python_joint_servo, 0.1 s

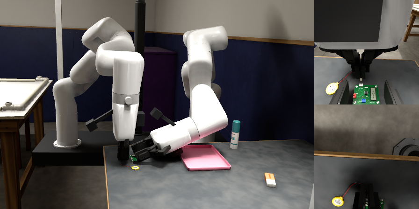R joints 68 45 -62 81 38 78 85, 604 -60 33, 0 -3 -100, -99 -17 0, 3. L joints 42 25 -28 113 100 65 -130, 585 -8 28, 15 -92 -37, -99 -16 0, 54. Camera 1433 -49 381, -97 10 -24, 9 100 4
right.servo_j([1.193, 0.786, -1.087, 1.417, 0.671, 1.353, 1.487])
right.gripper.move(0.003)
left.servo_j([0.731, 0.440, -0.488, 1.976, 1.737, 1.139, -2.276])
left.gripper.move(0.054)

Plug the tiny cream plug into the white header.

right.servo_j([1.189, 0.790, -1.082, 1.410, 0.672, 1.359, 1.492])
right.gripper.move(0.000)
left.servo_j([0.729, 0.446, -0.485, 1.974, 1.742, 1.140, -2.281])
